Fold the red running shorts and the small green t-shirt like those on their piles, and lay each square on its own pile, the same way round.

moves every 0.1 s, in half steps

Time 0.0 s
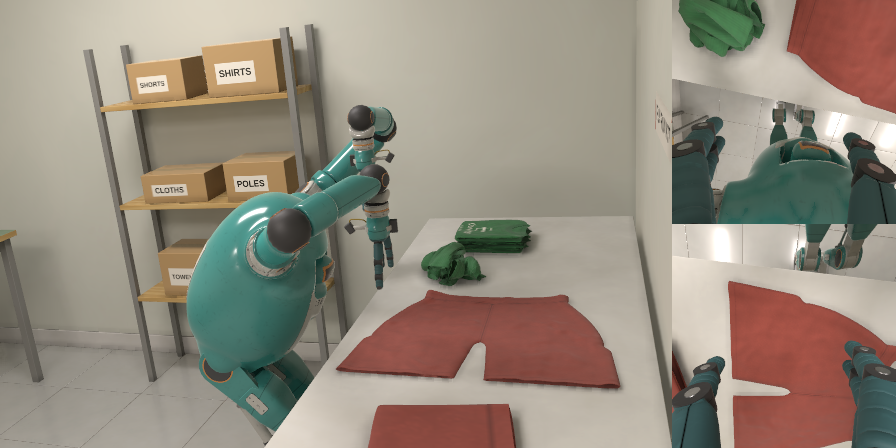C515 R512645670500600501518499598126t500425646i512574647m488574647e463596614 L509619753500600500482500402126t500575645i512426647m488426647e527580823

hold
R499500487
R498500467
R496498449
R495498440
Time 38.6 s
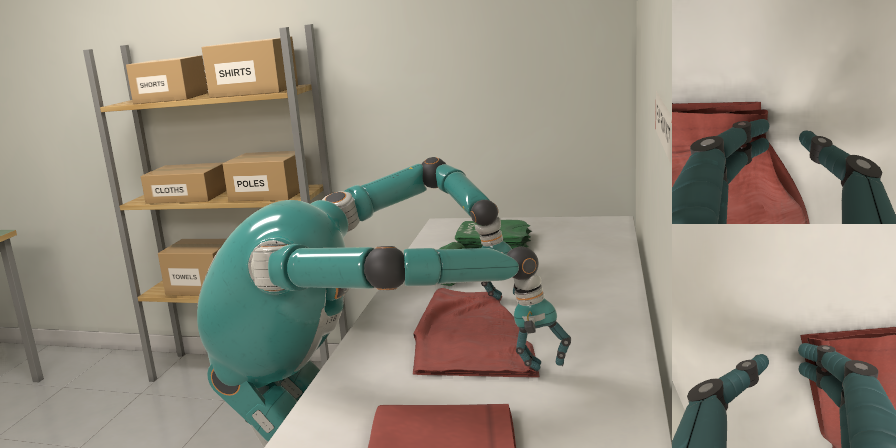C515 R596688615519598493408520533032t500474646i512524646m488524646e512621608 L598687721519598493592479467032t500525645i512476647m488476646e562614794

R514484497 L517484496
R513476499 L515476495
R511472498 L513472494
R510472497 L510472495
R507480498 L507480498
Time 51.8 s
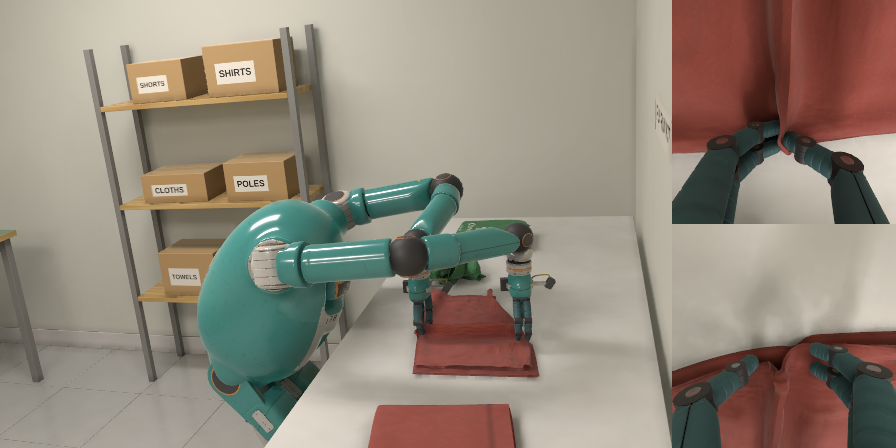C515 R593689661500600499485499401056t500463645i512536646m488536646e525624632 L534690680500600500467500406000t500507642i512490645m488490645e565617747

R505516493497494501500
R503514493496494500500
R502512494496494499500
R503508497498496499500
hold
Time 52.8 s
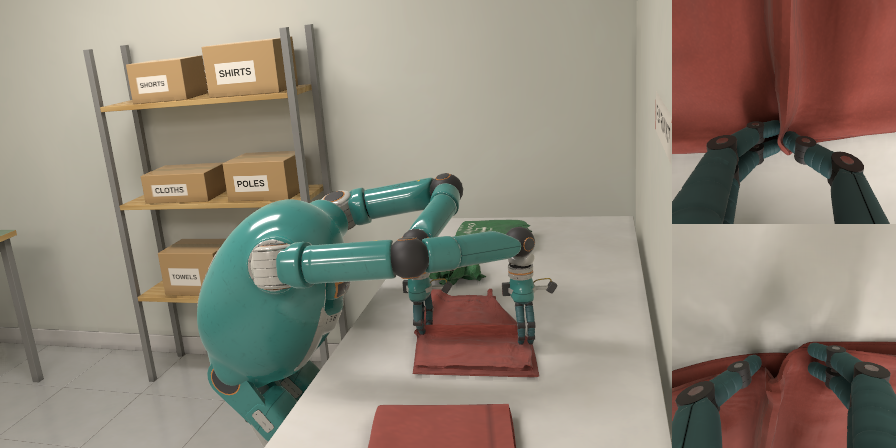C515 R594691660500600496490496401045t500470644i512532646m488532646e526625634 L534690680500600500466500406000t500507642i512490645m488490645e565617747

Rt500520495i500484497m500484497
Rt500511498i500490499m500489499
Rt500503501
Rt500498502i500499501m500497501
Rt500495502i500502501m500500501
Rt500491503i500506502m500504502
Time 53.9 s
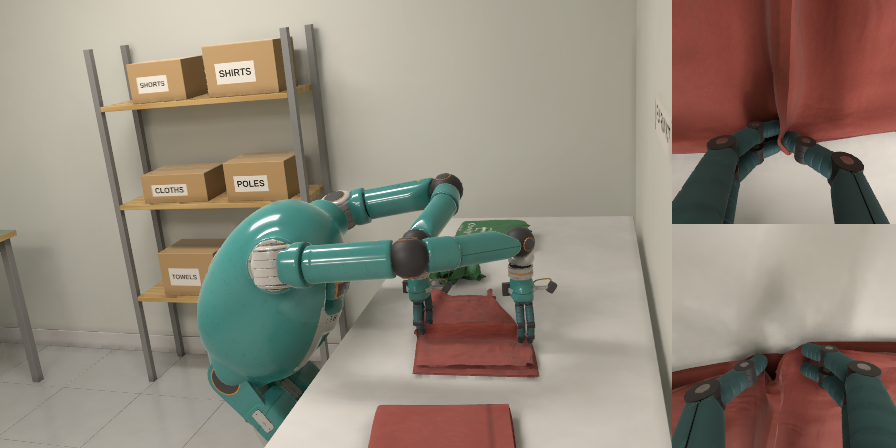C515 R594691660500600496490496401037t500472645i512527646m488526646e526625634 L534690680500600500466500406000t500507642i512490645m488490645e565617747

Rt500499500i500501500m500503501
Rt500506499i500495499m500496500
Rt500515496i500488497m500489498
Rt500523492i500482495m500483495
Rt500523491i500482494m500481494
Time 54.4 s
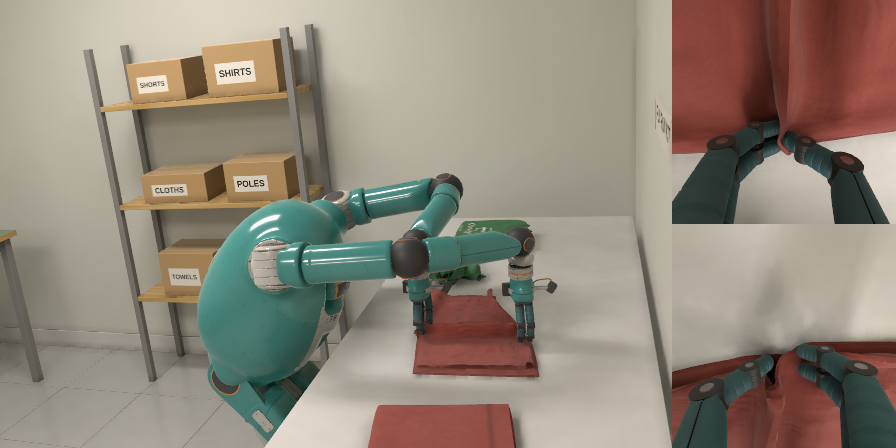C515 R594692660500600496490496401018t500484642i512519644m488520644e526625634 L534690680500600500466500406000t500507642i512490645m488490645e565617747

Rt500514495i500488497m500486496
Rt500502501i500496500m500495500
Rt500497503i500501502m500499501
Rt500492505i500506504m500503503
Rt500487506i500510505m500508504
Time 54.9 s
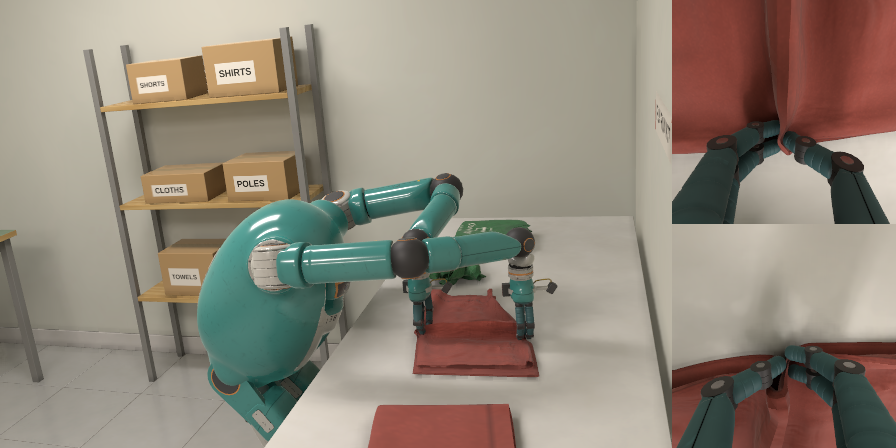C515 R594692660500600496490496401001t500492640i512510643m488511643e526625634 L534690680500600500466500406000t500507642i512490645m488490645e565617747

Rt500486505i500510503m500509503
Ri500507502m500510503
Rm500509503
Rt500497501m500508502
Rm500508502
Rt500503499i500498499m500500501
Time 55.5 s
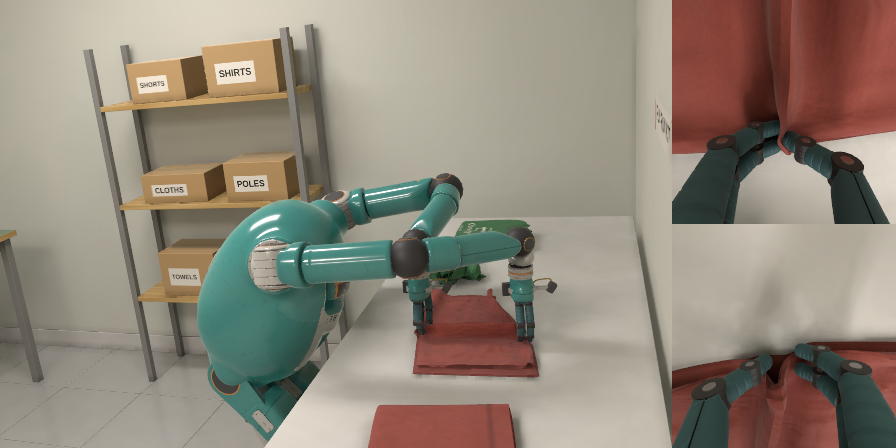C515 R594691660500600496490496401024t500478645i512520647m488520646e526625634 L534690681500600500466500406000t500507642i512490645m488490645e565617747

Rt500511496i500492497m500492498
Rt500518493i500486495m500486496
Rt500517493i500486495m500486495
Rt500517492i500485495m500484494
R500502500t500510496i500491497m500489496
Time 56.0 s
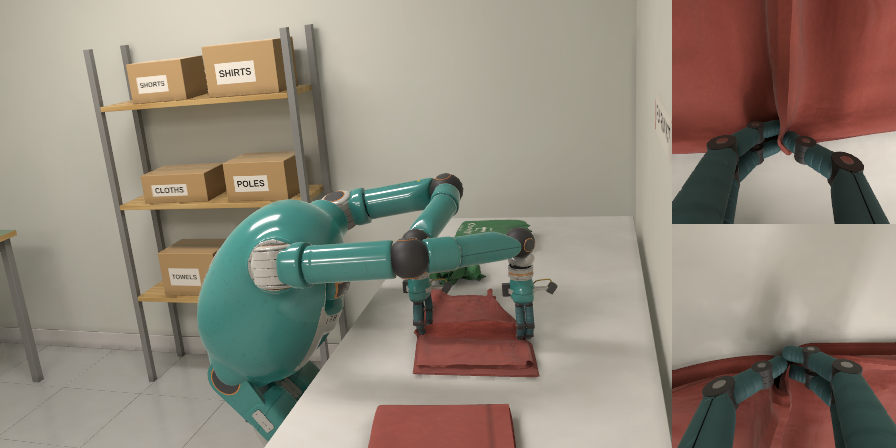C515 R594692660500600496490496401000t500496639i512505641m488509643e526625634 L534690680500600500466500406000t500507642i512490645m488490645e565617747

Rt500511495i500491497m500487495
Rt500512495i500491497m500486495
Rt500513494m500485494
Rt500513493i500491496
Rt500514493i500490496m500483493
hold
Rt500514492i500490495
Rt500515491i500489494m500482492
hold
Ri500489495
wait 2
R500496500m500482492
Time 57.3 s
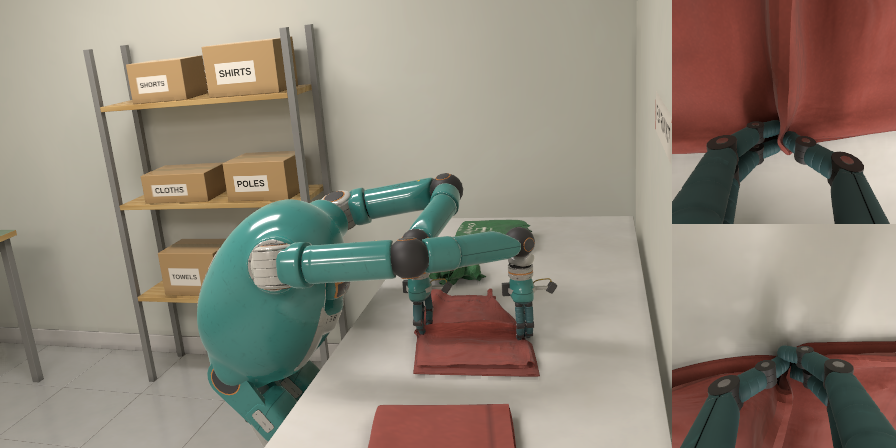C515 R594691660500600496490496401000t500497641i512501643m488508645e526625633 L534690680500600500466500406000t500507642i512490645m488490645e565617747

R498486499t500515491
R499484497498506499500t500506497i500498498m500491496
R499488497497512501500t500488502i500515502m500508500
R498494499496514500500t500477504i500521503m500520501
R498496499496514500500t500474504i500519503m500522501
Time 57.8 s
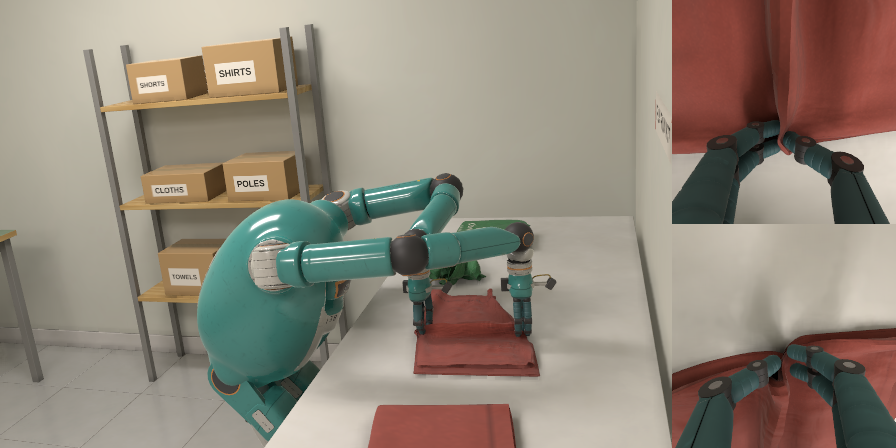C515 R593688660499600494482494402017t500483644i512515645m488518646e525623633 L534690681500600500466500406000t500507642i512490645m488490645e565617747

R496498499496514500500t500481503i500518502m500516501
R496500500497514501500t500491501i500511501m500507501
hold
R499502502
R497502501
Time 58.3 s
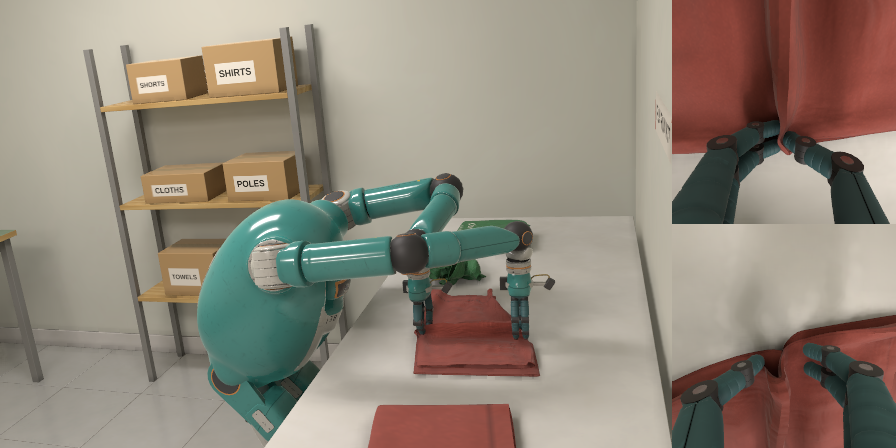C515 R592688660498600493475492404042t500470645i512529646m488529647e526623634 L534690680500600500466500406000t500507642i512490645m488490645e565617747

R497504501
hold
hold
R500502500
R500504500
hold
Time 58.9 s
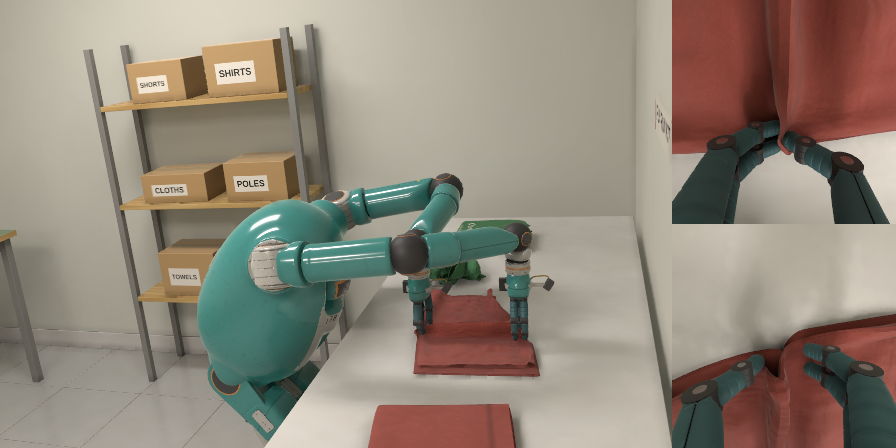C515 R592689660498600493475492404042t500470645i512529646m488529647e525623634 L534690680500600500466500406000t500507642i512490645m488490645e565617747

hold
hold
R500504500497502501500
R499510502
R499512502495502502500
R499512502495502502500
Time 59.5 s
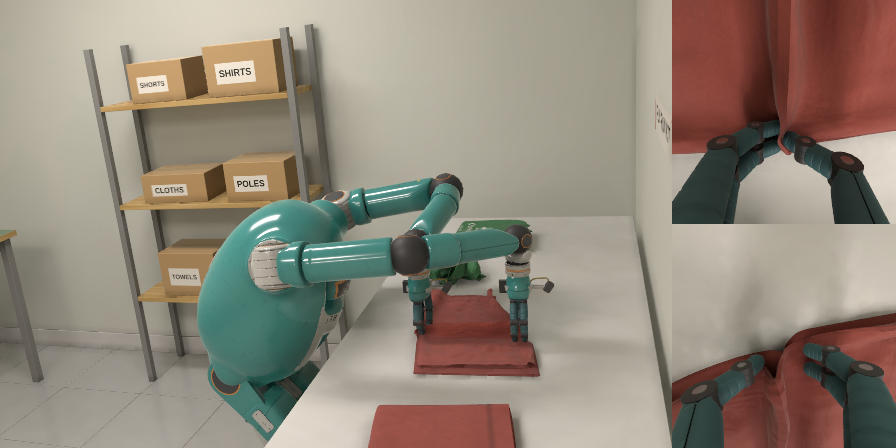C515 R592691660497599490474490404042t500470645i512529646m488529647e526624635 L534690680500600500466500406000t500507642i512490645m488490645e565617747

R499508502
Rt500502500i500498500m500497499
R499506497t500506499i500495499m500494499
R498508495t500515496i500488497m500487497
R497506492t500524492i500481495m500481495
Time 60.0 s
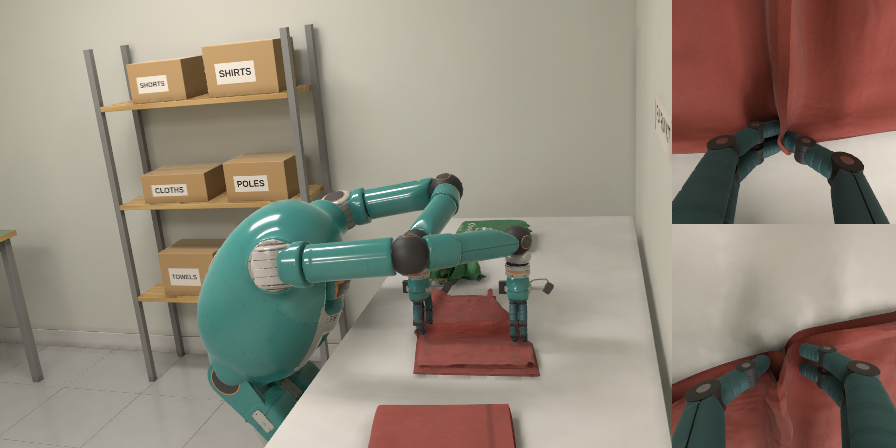C515 R591692660497599490473489404025t500479643i512522645m488521645e526624635 L534690681500600500466500406000t500507642i512490645m488490645e565617747

R497504490t500524491i500480494m500480494
R499502491t500517493i500484495m500484495
R500502494t500507499i500492499m500491498
R500502494t500502501i500497500m500496500
R498504493t500502501i500497500
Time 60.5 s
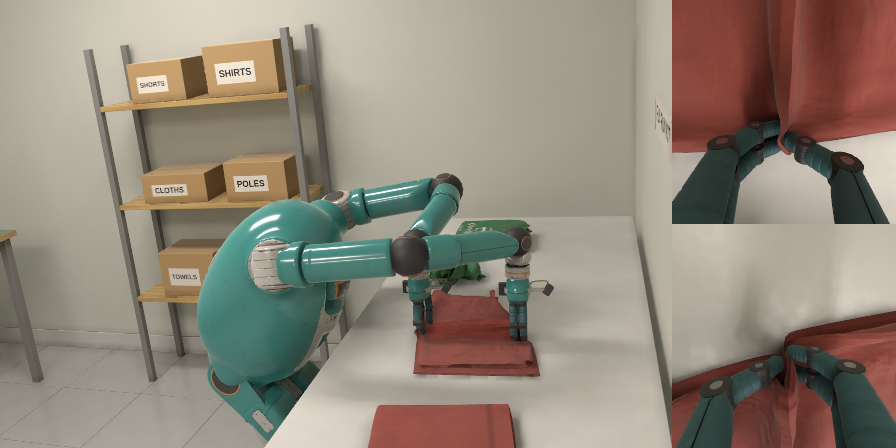C515 R591692658497599489473489404002t500491641i512511643m488510643e526624634 L534690681500600500466500406000t500507642i512490645m488490645e565617747

R498504493t500502501i500497500m500497500
R499504491t500504500i500496500m500496500
R499504491t500508498i500494499m500494499
R499506491t500511495i500491497m500491497
R499506491t500518491i500485494m500485494
